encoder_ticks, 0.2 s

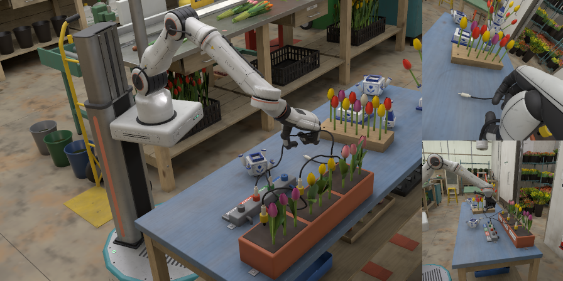R joints 20 39 84 -113 -66 107, 704 -74 117, -6 13 -99, 71 71 5, 7, tips 27 47 154, 25 90 157, 9 61 105, -14 57 94, -30 55 84. Torso joints 517. Base. Camera 1178 -1552 997, -43 77 -47, 89 44 -11
2280,2491,3004,760,1298,3267,7,27,47,154,25,90,157,9,61,105,-14,57,94,-30,55,84,517,0,0,2048

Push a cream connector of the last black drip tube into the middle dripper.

2300,2508,2934,751,1238,3321,10,25,44,154,25,89,156,9,62,105,-14,57,94,-29,55,84,517,0,0,2048
